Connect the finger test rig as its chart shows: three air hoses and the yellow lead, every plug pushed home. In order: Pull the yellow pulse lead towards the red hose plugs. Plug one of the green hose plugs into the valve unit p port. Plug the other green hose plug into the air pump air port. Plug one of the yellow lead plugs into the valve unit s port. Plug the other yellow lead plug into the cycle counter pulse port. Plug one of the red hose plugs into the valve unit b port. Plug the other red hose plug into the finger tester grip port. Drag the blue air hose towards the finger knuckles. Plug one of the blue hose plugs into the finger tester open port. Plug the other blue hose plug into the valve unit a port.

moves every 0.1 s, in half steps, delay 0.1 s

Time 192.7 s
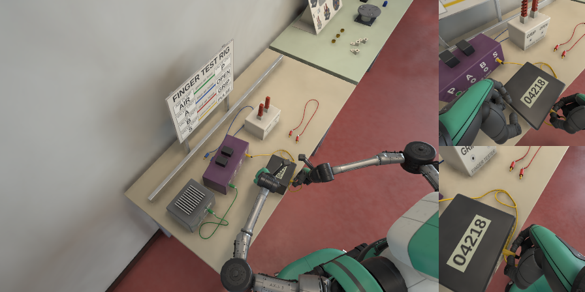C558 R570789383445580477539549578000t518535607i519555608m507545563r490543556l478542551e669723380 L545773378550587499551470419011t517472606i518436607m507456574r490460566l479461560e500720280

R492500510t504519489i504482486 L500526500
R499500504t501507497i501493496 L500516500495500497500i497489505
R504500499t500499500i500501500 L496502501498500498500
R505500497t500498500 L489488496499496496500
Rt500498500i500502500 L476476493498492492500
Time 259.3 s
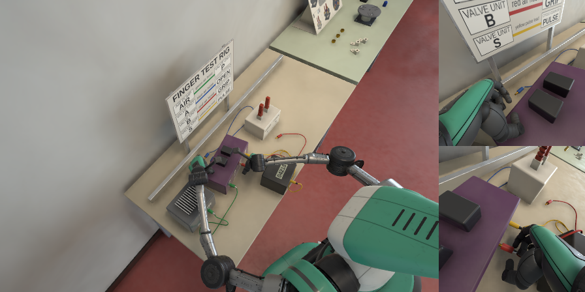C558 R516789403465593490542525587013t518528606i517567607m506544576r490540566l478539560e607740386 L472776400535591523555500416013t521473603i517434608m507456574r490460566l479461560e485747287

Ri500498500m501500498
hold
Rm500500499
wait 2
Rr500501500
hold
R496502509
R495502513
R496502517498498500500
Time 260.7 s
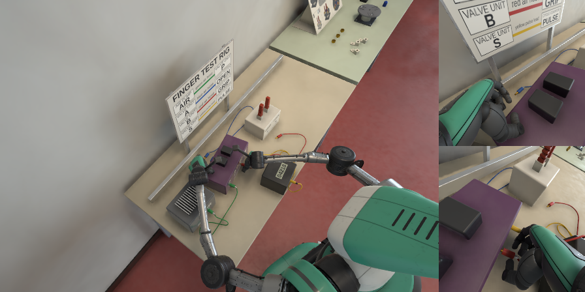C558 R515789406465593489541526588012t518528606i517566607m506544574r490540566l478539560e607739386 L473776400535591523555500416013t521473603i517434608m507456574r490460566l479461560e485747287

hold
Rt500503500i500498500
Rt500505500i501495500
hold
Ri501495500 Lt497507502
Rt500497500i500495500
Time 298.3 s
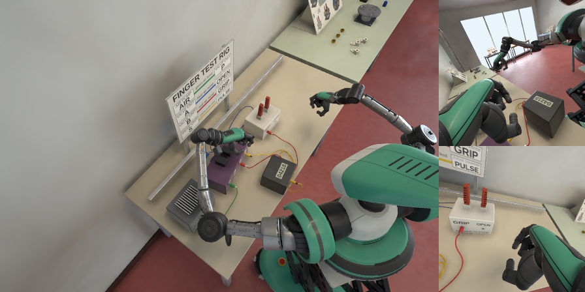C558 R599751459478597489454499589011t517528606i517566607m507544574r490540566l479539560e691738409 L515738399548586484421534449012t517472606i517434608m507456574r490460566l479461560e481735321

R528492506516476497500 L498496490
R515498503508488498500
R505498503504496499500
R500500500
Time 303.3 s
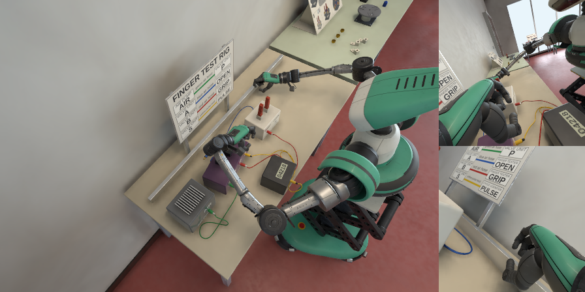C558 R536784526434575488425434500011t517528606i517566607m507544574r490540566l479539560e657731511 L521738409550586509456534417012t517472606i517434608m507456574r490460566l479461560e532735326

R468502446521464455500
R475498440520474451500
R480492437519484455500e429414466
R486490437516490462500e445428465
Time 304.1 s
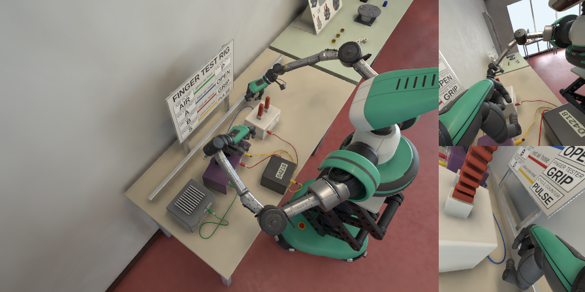C558 R530784505483598494407482468011t517528606i517566607m507544574r490540566l479539560e633703501 L521738409550586509456534417012t517472606i517434608m507456574r490460566l479461560e532734326

hold
hold
hold
R502512500500494500500t500502500i500498500
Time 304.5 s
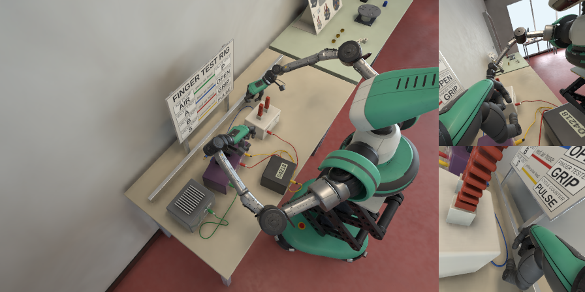C558 R530784504484598495407483468011t517528606i517566607m507544574r490540566l479539560e633703501 L521738409550586509456534417012t517472606i517434608m507456574r490460566l479461560e532735326

R504526499500490500500t501504499i501496499m500500499l500500499e502536510
R506534499498490500500t500502500i500498500m499500500l501500500
R506532501498492500500t501505498i501495498m500500499r500500499l500500499
R504526499500492500500t500499501i500501501m500500501r500500501l501500500
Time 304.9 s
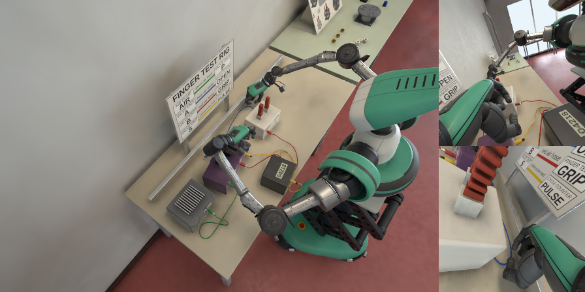C558 R531789504484598493409482462007t517531606i518563607m506544574r490540566l479539560e633710503 L521738409550586509456534417012t517472606i517434608m507456574r490460566l479461560e532735326

R503524497500494500500
R502524498m500500501r500500501
R502524500
R500514500
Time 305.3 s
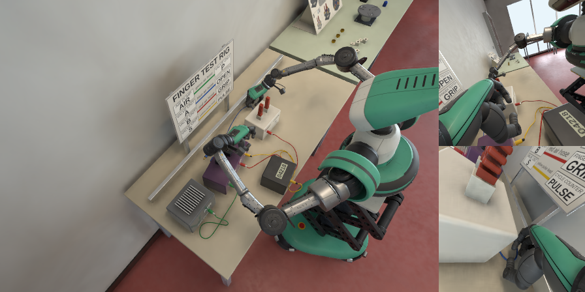C558 R531794504484598492410482459008t517531606i518563608m506543575r490540566l479539559e632713503 L521738409550586509456534417012t517472606i517434608m507456574r490460566l479461560e532735326

R500504500
hold
hold
R500500500
R500504500
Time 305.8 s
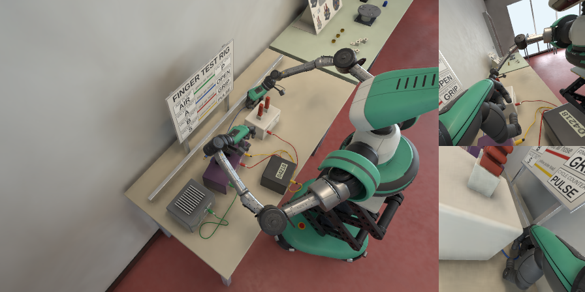C558 R531795504484598492410482459008t517530606i518564608m506543575r490540566l479539559e632714503 L521738409550586509456534417012t517472606i517434608m507456574r490460566l479461560e532735326

R500508500
R498510500
R500512500
R500512500
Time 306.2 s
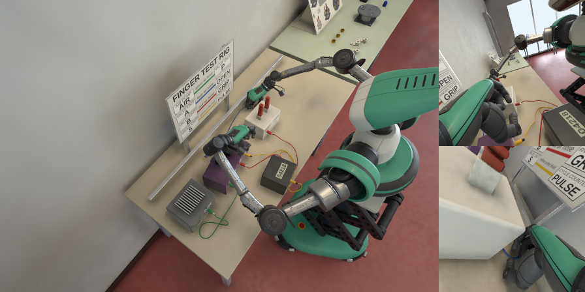C558 R531797504484598492410482459008t517530606i518564608m506543575r490540566l479539559e631716502 L521738409550586509456534417012t517472606i517434608m507456574r490460566l479461560e532735326

R500512502
R502500500
R502498500
hold
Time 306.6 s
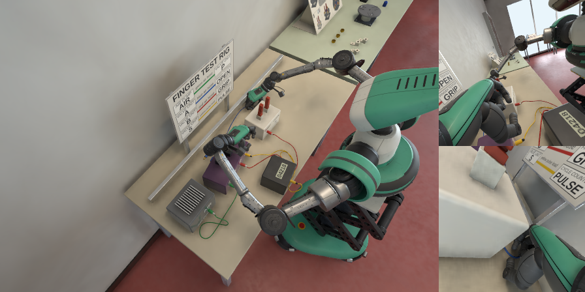C558 R531798503484598492410482459008t517530606i518564608m506543575r490540566l479539559e631716502 L521738409550586509456534417012t517472606i517434608m507456574r490460566l479461560e532735326

hold
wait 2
Rt500502500i500498500
Rt500505500i500495500
Ri500495500
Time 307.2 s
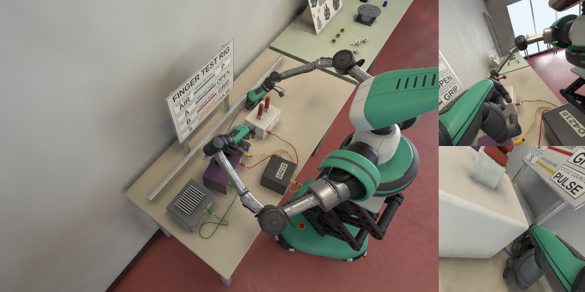C558 R531798504484598492410482459007t518531606i518563608m506543575r490540566l479539559e631716503 L521738409550586509456534417012t517472606i517434608m507456574r490460566l479461560e532735326

R500500500i500495500
Ri501495500
Rt500501500i501495500
Rt500502500i501495500
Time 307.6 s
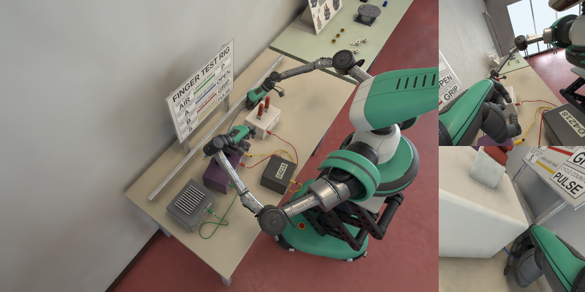C558 R531798504484598492410482459000t518535606i519557608m506543575r490540566l479539559e631716502 L521738409550586509456534417012t517472606i517434608m507456574r490460566l479461560e532735326

Rt500502500i500495499
Rt500503500
R500500500t500503500
R500502500t500504500i501497499
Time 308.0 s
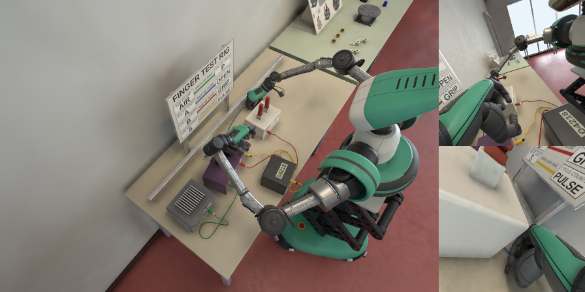C558 R531798504484598492410482459000t518538607i519552608m506543575r490540566l479539559e631716502 L521738409550586509456534417012t517472606i517434608m507456574r490460566l479461560e532735326

Rt500505500i501496499
hold
Rt500503498m500500499r500500499
Rt501508495i501493495m500500497r500500497l500500498
Rt501512492i502489492l500500497
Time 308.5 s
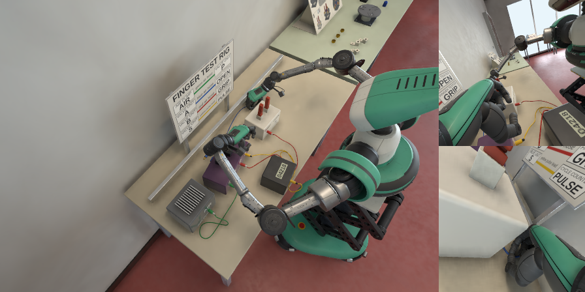C558 R531798504484598492410482459000t518539607i520551608m506543574r490540565l479539559e631717502 L521738409550586509456534417012t517472606i517434608m507456574r490460566l479461560e532735326

R506498507m500500497r500500497
R514490515m500500497r500500497l501500497
R521484532m500500497r500500497
R528482543m500500497r500500497l501501498
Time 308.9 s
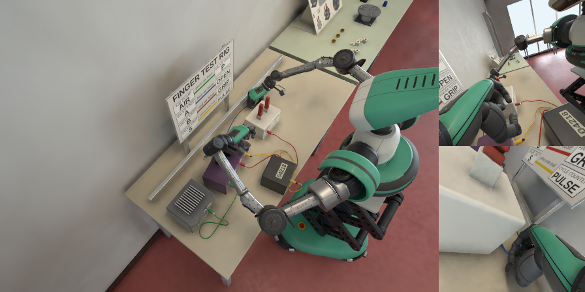C558 R533797507484598492410482459000t517539607i519551608m507544570r491540562l480539555e633716504 L521738409550586509456534417012t517472606i517434608m507456574r490460566l479461560e532735326

R533486550m500500497r500500497l500500498e530506516
R534490552m500500497l500500498e528510514
R528494545m500500497r500501497l500500498e521508510
R522494534m500500497e514504507
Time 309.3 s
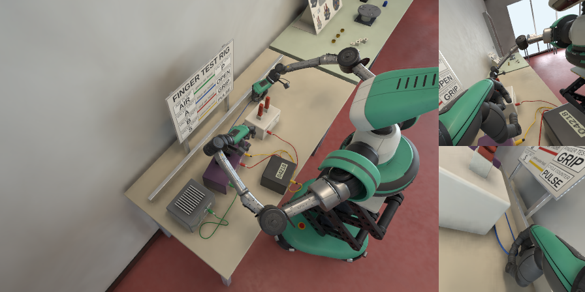C558 R539795516484598492410482459000t517539607i519551608m507544567r491540559l479539553e638716506 L521738409550586509456534417012t517472606i517434608m507456574r490460566l479461560e532734326

R512496518m500500497r499501498l500501499
Rm500501498r499501499
Rl500501499
Rm500501499r500502499l500501499
R500500502
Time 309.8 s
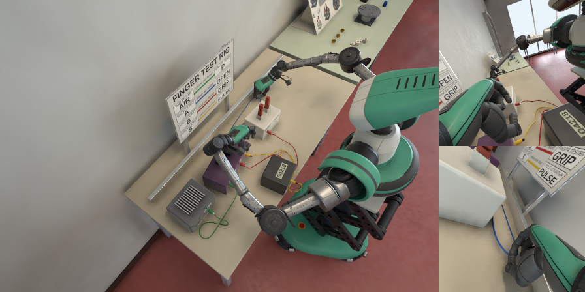C558 R541794520484598492410482459000t517539607i519551608m507545563r490541557l479541551e640717507 L521738409550586509456534417012t517472606i517434608m507456574r490460566l479461560e532735326

R509498512504502501500l500501499
R518498527509504502500
R531496547515506503500
R540496563519510502500
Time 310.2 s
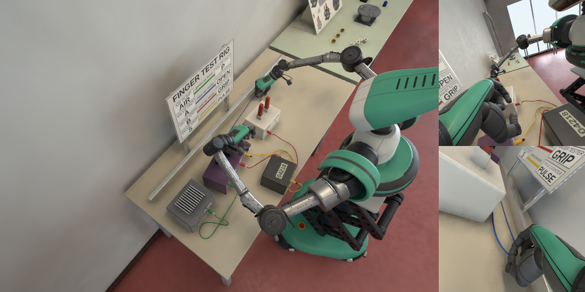C558 R544794525483598498410484461000t517539607i519551608m507545563r490543556l478542551e643716508 L521738409550586509456534417012t517472606i517434608m507456574r490460566l479461560e532735326

R548496569519510504500e549494516
R550496571517510502500e549504516
R551496573515508501500e541504511
R550498571512506499500e532502507
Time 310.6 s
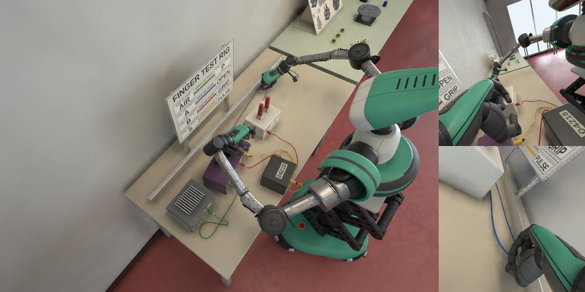C558 R554793540482598512407487465000t517539607i519551608m507545563r490543556l478542551e653715511 L521738409550586509456534417012t517472606i517434608m507456574r490460566l479461560e532735326

R552498570510504500500e528504506
R554498570508504498500
R554498570
R556500570503502495500
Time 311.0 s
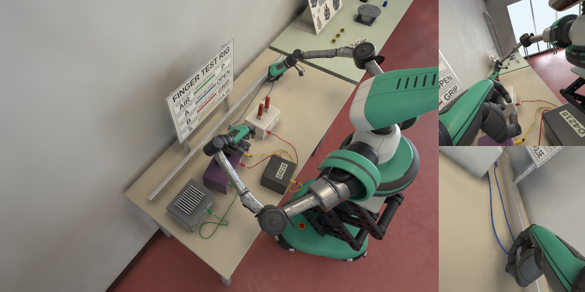C558 R565793555482597518406489467000t517539607i519551608m507545563r490543556l478542551e658717512 L521738409550586509456534417012t517472606i517434608m507456574r490460566l479461560e532734326

R559502565503502495500
R563498562503502495500
R571500552503502495500
R576500541503502495500
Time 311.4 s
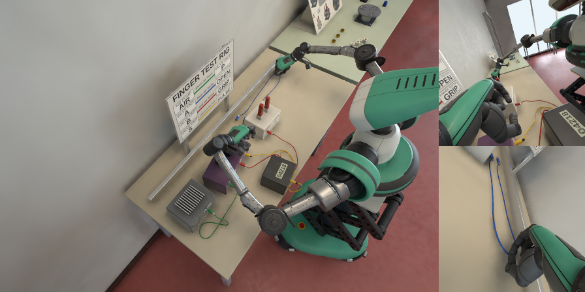C558 R578793568486597520406493468000t517539607i519551608m507545563r490543556l478542551e661719513 L521738409550586509456534417012t517472606i517434608m507456574r490460566l479461560e532734326

R582500527503500495500
R585500514501500494500
R588500501501500494500
R588500491501500494500e583496494
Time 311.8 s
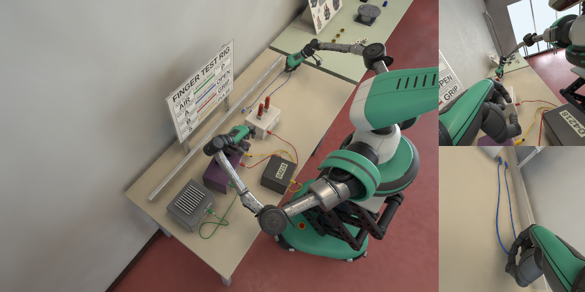C558 R594793572489597521405496468000t517539607i519551608m507545563r490543556l478542551e670718513 L521738409550586509456534417012t517472606i517434608m507456574r490460566l479461560e532734326

R586502481501498494500e586504489
R585502475501498494500
R582500472
R583502469499498494500
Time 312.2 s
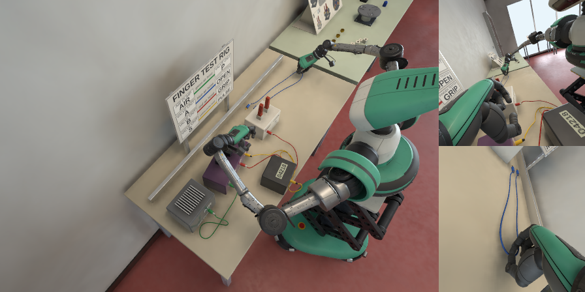C558 R614793567493597522406500467000t517540607i519551608m507545563r490543556l478542551e692717510 L521738409550586509456534417012t517472606i517434608m507456574r490460566l479461560e532735326

R583502469499498494500
R584502471501498494500
R584502471501500494500
R584502471499500494500
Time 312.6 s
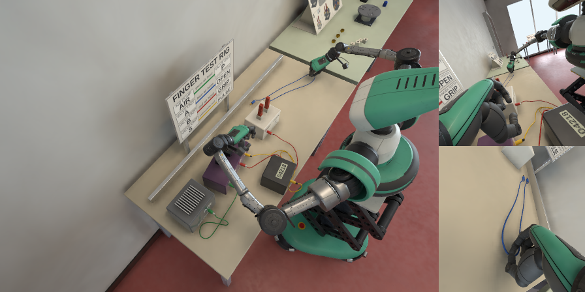C558 R631794561496597523406504466000t517540607i519551608m507545563r490543556l478542551e708720502 L521738409550586509456534417012t517472606i517434608m507456574r490460566l479461560e532735326

R584504471499498494500
R582506472499498494500
R568510473
R550512477
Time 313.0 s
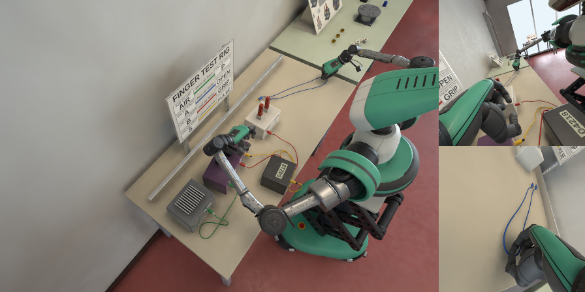C558 R646795556499597523406507465000t517540607i519551608m507545563r490543556l478542551e717724495 L521738409550586509456534417012t517472606i517434608m507456574r490460566l479461560e532735326

R527510484500500498500
R511504494
hold
hold
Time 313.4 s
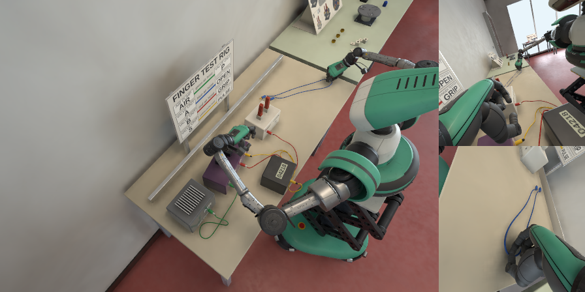C558 R651796553500597523407508465000t517540607i519551608m507545563r490543556l478542551e722725491 L521738409550586509456534417012t517472606i517434608m507456574r490460566l479461560e532735326

hold
R500500500
Rt501510494i502491494m500500501l500500501
Rt501502497i501500497m500500503r500499502
Rt500492499i499512499m500497506r500498506l501498505
Rt500486501i498517500m499499510r500498509l501498508
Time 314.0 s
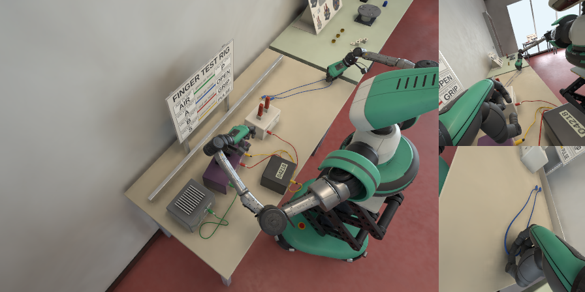C558 R651796553500597522407508465000t518539606i520553606m507544565r490541558l478541552e722725491 L521738409550586509456534417012t517472606i517434608m507456574r490460566l479461560e532735326

Rt499485502i497516501m500499508l501498507
Rm500501506
Rt500497499i500502500r500500502
Rl500500501
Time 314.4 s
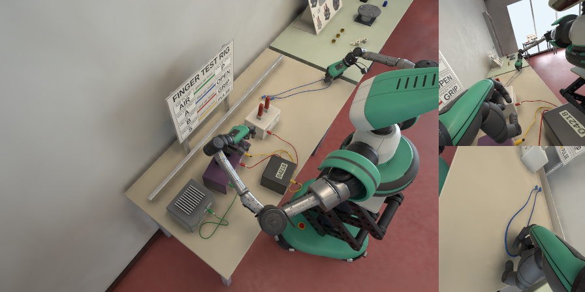C558 R651796553500597522407508465016t517525607i517568608m507544574r490540566l479539559e722725491 L521738409550586509456534417012t517472606i517434608m507456574r490460566l479461560e532735326

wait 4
R500494500
R500484500
R500466498
R495444497500498500500
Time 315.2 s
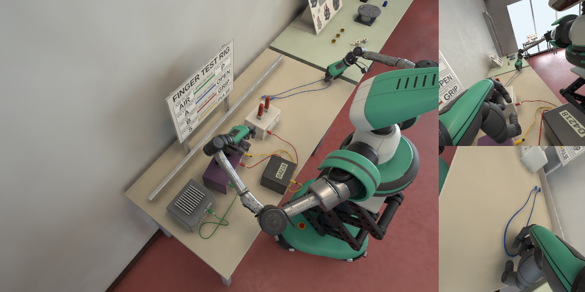C558 R651794553500597523407508465016t517525607i518568608m507544575r490540566l479539560e723725490 L521738409550586509456534417012t517472606i517434608m507456574r490460566l479461560e532735326

R476430491504494499500
R440430480510488498500
R407444469518478496500
R384468466527464492500
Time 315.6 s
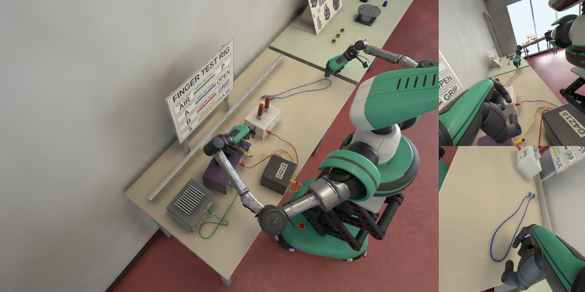C558 R643781551499596527409510460016t517525607i518568608m507544575r490540566l479539560e721723492 L521738409550586509456534417012t517472606i517434608m507456574r490460566l479461560e532734326

R374488466535452490500
R373496471543442489500
R378496476546434488500
R387492480550428487500
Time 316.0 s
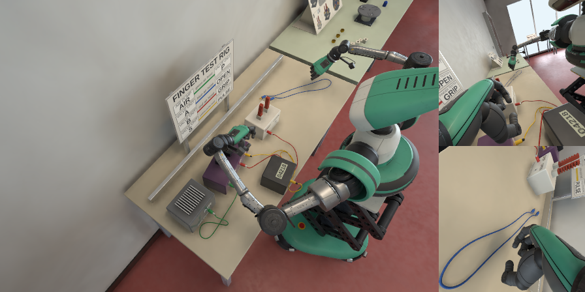C558 R617778545492586550430531436016t517525607i518568608m507544575r490540566l479539560e707719503 L521738409550586509456534417012t517472606i517434608m507456574r490460566l479461560e532735326

R397492486552424486500e425474539
R408492490552422486500e429472530
R417490494550422485500
R425490494550422483500
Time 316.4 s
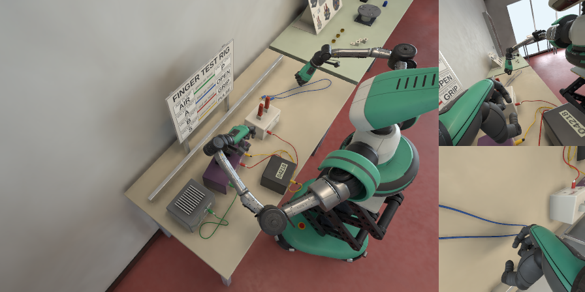C558 R595776543466566567475562426016t517525607i518568608m507544575r490540566l479539560e692714509 L521738409550586509456534417012t517472606i517434608m507456574r490460566l479461560e532734326

R431490495550422483500
R437490493548420483500
R443492492547420481500
R449492491547422481500e466488505
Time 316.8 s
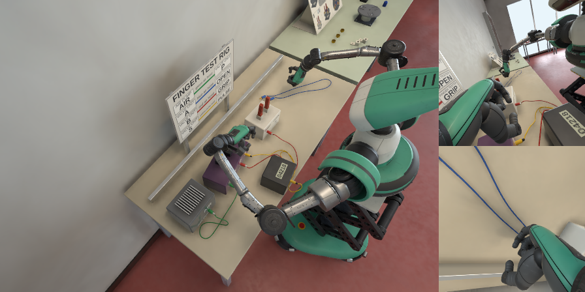C558 R580774542436550558521584450016t517525607i518568608m507544575r490540566l479539560e682712512 L521738409550586509456534417012t517472606i517434608m507456574r490460566l479461560e532735326

R453492490547422481500e468484503
R456492487547420481500
R462494486547420480500
R468502483547422480500
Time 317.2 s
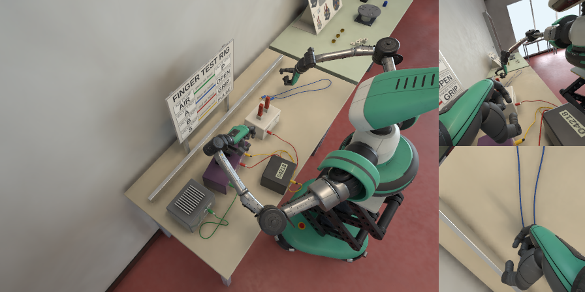C558 R569772539416545531548588500016t517525607i518568608m507544575r490540566l479539560e677710512 L521738409550586509456534417012t517472606i517434608m507456574r490460566l479461560e532735326

R469500482547422480500
R475502479549422479500e490492500
R481504480549422479500e494490499
R487506476548422477500e496492499
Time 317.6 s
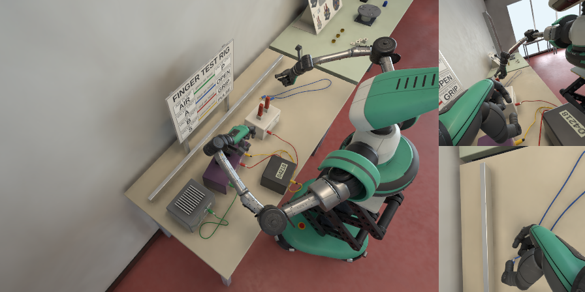C558 R564773533415553498543571555016t517525607i518568608m507544575r490540566l479539560e674709512 L521738409550586509456534417012t517472606i517434608m507456574r490460566l479461560e532735326

R489506478548422477500e498490498
R495512477551424479500e498490498
R499516478551424479500e502498500
R501514477551424479500e506508501
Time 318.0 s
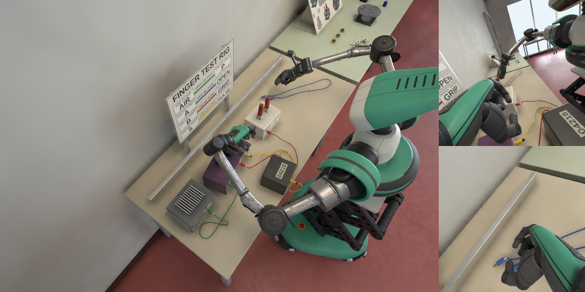C558 R562776528433570476510541591016t517525607i518568608m507544575r490540566l479539560e674707512 L521738409550586509456534417012t517472606i517434608m507456574r490460566l479461560e532735326

R504514481551428479500e506508501
R506514482549432481500e506508501
R507514484544442484500e511516502
R506512489532456489500
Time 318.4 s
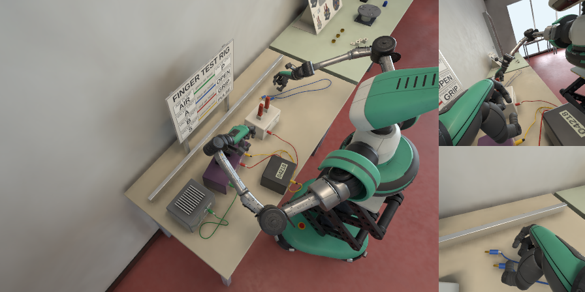C558 R564780524458587475465509593016t517525607i518568608m507544575r490540566l479539560e675710512 L521738409550586509456534417012t517472606i517434608m507456574r490460566l479461560e532735326

R505506493521472491500
R503502497509486496500
hold
R500500500
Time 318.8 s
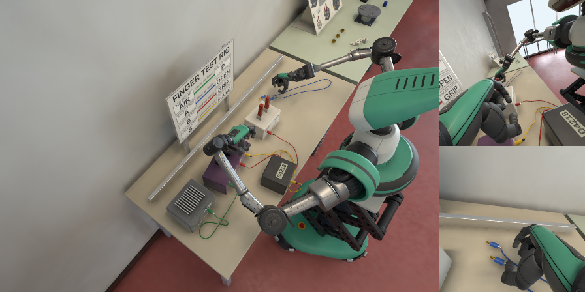C558 R565781523467592480449500586016t517525607i518568608m507544575r490540566l479539560e676710512 L521738409550586509456534417012t517472606i517434608m507456574r490460566l479461560e532735326

hold
R498504498t500502500
R495518495500502500500t500503499i500497499m500500499r500500499l500500499
R490536490t500501500i500499500m499500500r499500500l501500500
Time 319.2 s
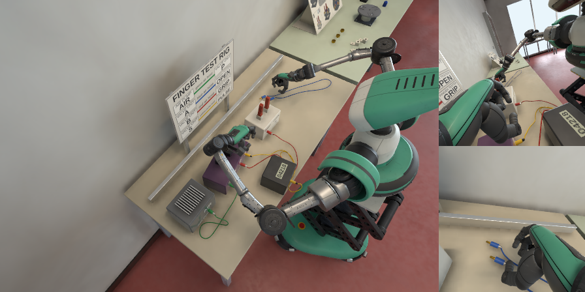C558 R565782523466592480449500586015t517526607i518568608m507544575r490540566l479539560e675711513 L521738409550586509456534417012t517472606i517434608m507456574r490460566l479461560e532735326

R487552488500504500500t500501500i500499500l501500500
R485558489t500505499i500496499m500500498r500500498l500500499
R490550492t500501500i499500500m501500500r501500500l499500500
R497534497500502500500t500503499i500496499m500500499r500500499l500500499
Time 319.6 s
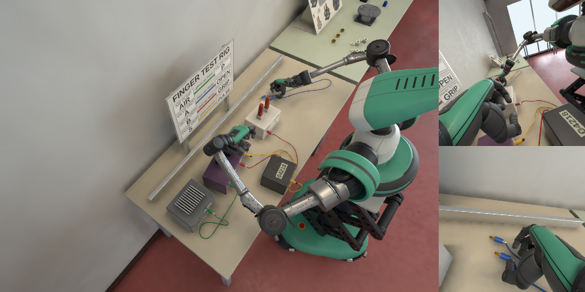C558 R562793520466592480451500587010t517529606i518565607m506544573r490540565l479539559e669715513 L521738409550586509456534417012t517472606i517434608m507456574r490460566l479461560e532735326

Rt500499501i500501501m500500501r500500501l500500501
R500502500
R500500498m500500501
Rt500499500
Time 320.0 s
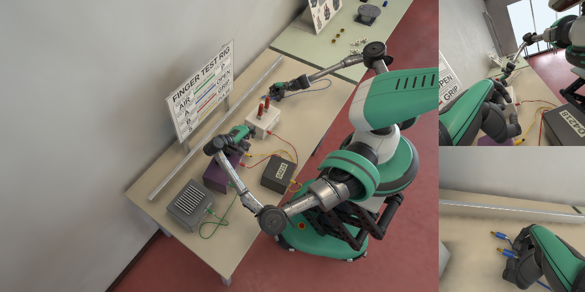C558 R562795520466592481452500588010t517529607i518565608m506543574r490540566l478539560e669716513 L521738409550586509456534417012t517472606i517434608m507456574r490460566l479461560e532735326

hold
R500504500500498500500
R500510500
R500512500500498500500
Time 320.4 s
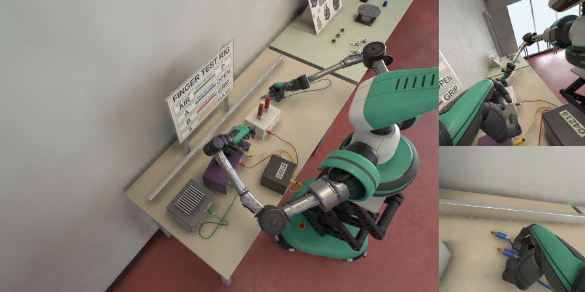C558 R562796520466592481451500587011t517529606i518566608m506543574r490540566l478539560e668717513 L521738409550586509456534417012t517472606i517434608m507456574r490460566l479461560e532735326

R500510500
R500510500
R500512500
hold
